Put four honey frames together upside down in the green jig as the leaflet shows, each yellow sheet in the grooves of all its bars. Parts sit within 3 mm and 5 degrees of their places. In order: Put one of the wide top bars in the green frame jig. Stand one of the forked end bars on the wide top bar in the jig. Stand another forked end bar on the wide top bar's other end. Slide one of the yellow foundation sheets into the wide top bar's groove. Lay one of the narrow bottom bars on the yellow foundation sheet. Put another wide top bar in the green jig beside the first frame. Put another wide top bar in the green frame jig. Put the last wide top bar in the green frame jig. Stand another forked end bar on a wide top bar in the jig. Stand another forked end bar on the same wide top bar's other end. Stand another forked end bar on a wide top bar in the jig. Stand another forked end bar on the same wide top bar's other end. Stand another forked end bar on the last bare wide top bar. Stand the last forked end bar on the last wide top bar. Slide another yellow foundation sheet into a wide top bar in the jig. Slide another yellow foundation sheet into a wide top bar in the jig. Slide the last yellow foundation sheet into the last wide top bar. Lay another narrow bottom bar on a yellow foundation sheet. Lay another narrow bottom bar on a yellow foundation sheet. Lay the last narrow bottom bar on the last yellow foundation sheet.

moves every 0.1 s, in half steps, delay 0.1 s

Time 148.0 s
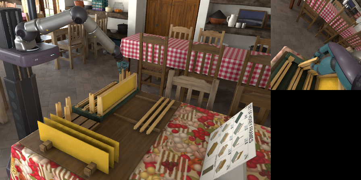C527 R482655630502600504547495588005t516536624i523556625m507555625r490543556l478542551e422544560

hold
R497494501
hold
hold
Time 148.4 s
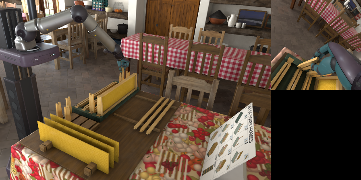C527 R482654632502600503546496589005t516536624i523556625m507555625r490543556l478542551e421543561

hold
hold
hold
R494500498
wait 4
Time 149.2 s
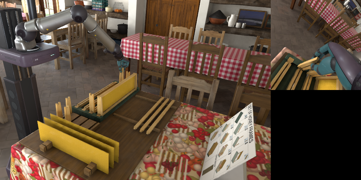C527 R481654631502600504546496589005t516536624i523556625m507555625r490543556l478542551e421543561

R496502499499498497500
R496506499498496493500
R494506494
R493504489
R492500487
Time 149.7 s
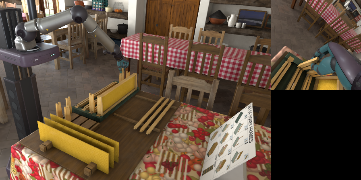C527 R481655631505600503545495589005t516536624i523556625m507555625r490543556l478542551e421543560

R493502489
R495506496t499517494i499493498
R497510501
R499512504
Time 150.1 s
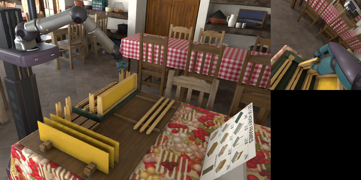C527 R481656630505600503545495589005t515536624i524556625m507555625r490543556l478542551e422544559

R499512504
R499512502
R499510502
R500508500
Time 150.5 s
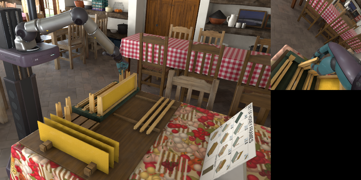C527 R481658630505600503545495589005t515536624i524556625m507555625r490543556l478542551e422546559

hold
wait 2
R496498499t500515495i499494498m499493497
R496496499t500506498i500497499m500497499
R496494499t500499500i500501500m500501500
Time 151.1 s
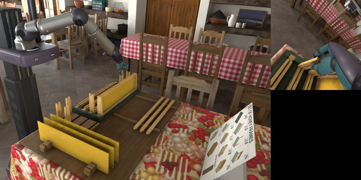C527 R481659630505600503545495589005t515536624i524556625m507556625r490543556l478542551e423547559

R498490499t500497500i500503500m500503500
R498474499t500496500i500505500m500505500
R498454499t500492500i500510500m500510500r500498503l501498502
R498430499t500495500i500508500m500508500r500497504l500499503
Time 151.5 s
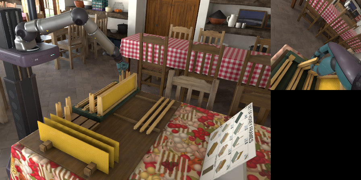C527 R481657630505600503545495589013t515532624i524560625m507560625r490543556l478542551e422544559

R496414492500502500500r500498507l501498505
R485418463500510500500i500501500l500500504
R468434429499520502500r500500504l500500502
R450458395499530502500l500500502
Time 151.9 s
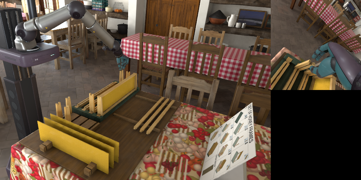C527 R481646629506600503546495589024t515527624i524566625m507566625r490540563l478540556e418536559

R440476380499536502500r500500502
R435488376499538502500
R433494375499538502500l500500501
R433496375499538502500
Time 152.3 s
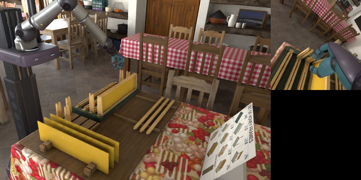C527 R471640609505600501563496577024t515527624i524566625m507567625r490540565l478540558e408524544

R431496375499538502500
R431498375499538502500
R431498375499538502500l501499501
R434498373499538502500
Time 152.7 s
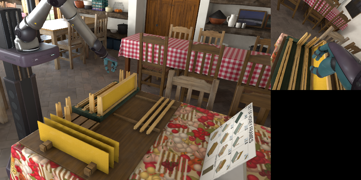C527 R462640591505600500577496564024t515527624i524566625m507567625r490540566l478540559e400520533

R434496373499538502500e424484423
R434496373499538502500e420488423
R433496375499538502500
R431496375499538502500
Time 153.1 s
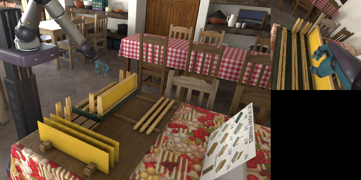C527 R450640568504600499590497544024t515527624i524566625m507567625r490540566l479539560e385517517

R431498375501538503500
R431498375501538503500
R433498375501538503500
R433498375499538502500
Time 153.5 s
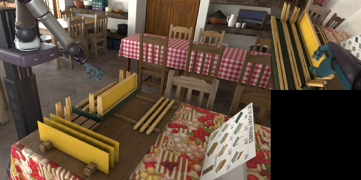C527 R441639551503600500597498526024t515527624i524566625m507567625r490540566l479539560e373516510

R433498375499540502500
R433500375499540502500
R435504376501544503500e413500476
R438508379501544503500e423506479
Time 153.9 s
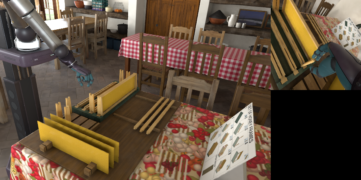C527 R430639530502600499600499504024t515527624i524566625m507567625r490540566l479539560e358514505

R443514385501548503500e437508482
R447518392500548500500e452510485
R452522400500548500500e464512486
R454524407500546500500e473516485
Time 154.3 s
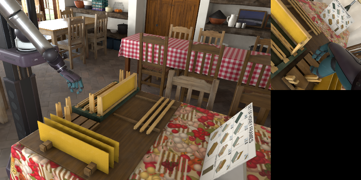C527 R421641511500600500598500479024t515527624i524566625m507567625r490540566l479539560e346516501

R461528418499544502500e483522482
R471538440499532502500e492532474
R482542465499520502500
R490534486
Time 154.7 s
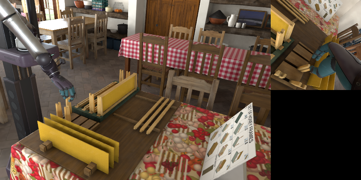C527 R415646497500600500590500456024t515527624i524566625m507567625r490540566l479539560e342519498

hold
R498506499
R499502502498500499500
R499500502
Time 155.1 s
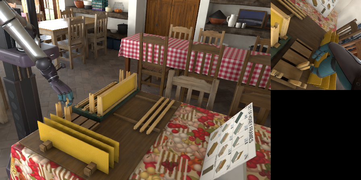C527 R414650495500600500588501452024t515527624i524566625m507567625r490540566l479539560e343523496

hold
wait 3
R499498504
hold
hold
